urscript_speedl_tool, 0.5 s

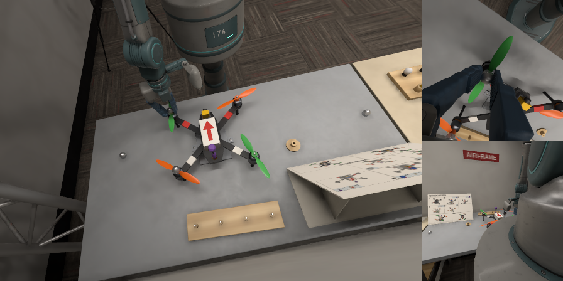R -213 571 425, 0 100 0, 92 0 39, 21. Base. Camera 684, -11 89 45, 99 12 0

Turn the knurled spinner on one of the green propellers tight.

speedl(in_tool([-0.019, -0.010, 0.001, 0.01, -0.02, 2.25]), a=5)
rq_move(254)
set_base([0.000, 0.000, 0.000])
